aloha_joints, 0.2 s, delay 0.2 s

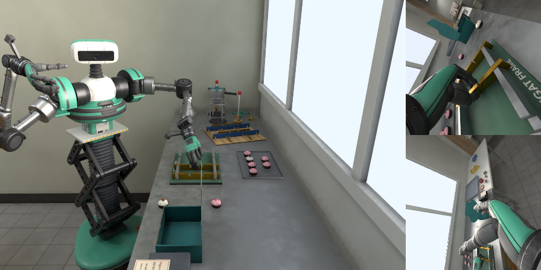R joints 35 58 34 127 75 -89 120, 425 -341 497, 68 73 -4, 66 -63 -40, 96, tips 15 -12 123, 21 106 124, 4 106 125, -13 107 122, -28 104 102. L joints 93 45 -107 93 48 -30 22, 620 138 34, 36 16 -92, -67 73 -14, 5, tips 15 -35 124, 24 -55 125, 7 -56 125, -10 -43 56, -22 -42 51. Torso joints 272. Base. Camera 1518 -777 660, -64 69 -35, 73 68 0
[1.616, 0.786, -1.866, 1.624, 0.845, -0.529, 0.386, 0.05, 0.015, -0.035, 0.124, 0.024, -0.055, 0.125, 0.007, -0.056, 0.125, -0.010, -0.043, 0.056, -0.022, -0.042, 0.051, 0.610, 1.018, 0.595, 2.212, 1.310, -1.546, 2.099, 1.00, 0.015, -0.012, 0.123, 0.021, 0.106, 0.124, 0.004, 0.106, 0.125, -0.013, 0.107, 0.122, -0.028, 0.104, 0.102, 0.272, 0.000, 0.000, 0.000]

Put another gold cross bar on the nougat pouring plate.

[1.615, 0.787, -1.866, 1.623, 0.845, -0.528, 0.386, 0.17, 0.015, -0.029, 0.124, 0.024, -0.061, 0.125, 0.007, -0.061, 0.125, -0.010, -0.043, 0.055, -0.021, -0.041, 0.052, 0.610, 1.018, 0.595, 2.212, 1.310, -1.546, 2.099, 1.00, 0.015, -0.012, 0.123, 0.021, 0.106, 0.124, 0.004, 0.106, 0.125, -0.013, 0.107, 0.122, -0.028, 0.104, 0.102, 0.272, 0.000, 0.000, 0.000]
